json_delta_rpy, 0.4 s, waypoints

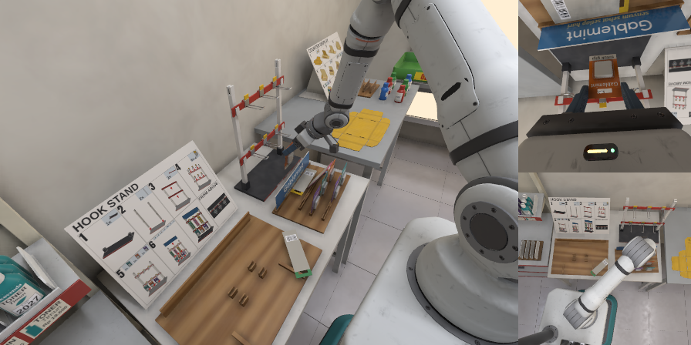R 603 -279 900, 66 11 -74, -15 99 0, 59. Base. Camera 155 319 1415, 56 -53 -64, -73 -68 -8

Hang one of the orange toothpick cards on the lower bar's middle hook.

{"arm": {"position": {"x": 36.4, "y": -5.5, "z": -15.5}, "rotation": {"roll": -0.3, "pitch": -0.8, "yaw": -0.5}, "grip": 0.52}, "base": {"forward": 0.2, "left": 0.0, "turn_left": 0.0}}
